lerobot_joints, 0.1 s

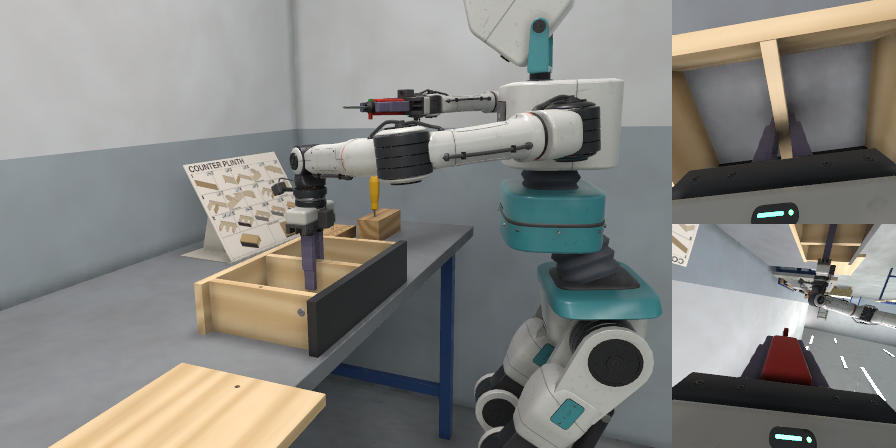R joints 28 99 -24 126 13 25 -94, 453 -188 406, 55 84 1, -84 55 0, 42. L joints 85 33 -92 82 -93 84 -145, 530 174 51, 0 -1 -100, -26 -97 1, 18. Torso joints 318. Base. Camera 246 1254 420, 21 -95 -21, -98 -20 -3
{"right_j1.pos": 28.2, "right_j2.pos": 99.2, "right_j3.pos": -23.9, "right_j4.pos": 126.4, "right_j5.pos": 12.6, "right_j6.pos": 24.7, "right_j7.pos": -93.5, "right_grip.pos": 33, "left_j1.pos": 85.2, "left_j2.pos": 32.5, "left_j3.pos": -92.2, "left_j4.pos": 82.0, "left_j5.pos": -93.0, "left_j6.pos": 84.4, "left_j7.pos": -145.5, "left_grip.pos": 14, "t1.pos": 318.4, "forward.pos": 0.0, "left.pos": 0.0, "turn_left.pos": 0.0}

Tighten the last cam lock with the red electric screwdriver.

{"right_j1.pos": 24.4, "right_j2.pos": 95.0, "right_j3.pos": -21.0, "right_j4.pos": 121.7, "right_j5.pos": 7.8, "right_j6.pos": 27.8, "right_j7.pos": -92.5, "right_grip.pos": 25, "left_j1.pos": 85.6, "left_j2.pos": 32.6, "left_j3.pos": -92.2, "left_j4.pos": 82.7, "left_j5.pos": -93.2, "left_j6.pos": 84.8, "left_j7.pos": -145.0, "left_grip.pos": 0, "t1.pos": 318.7, "forward.pos": 0.1, "left.pos": 0.0, "turn_left.pos": 0.0}
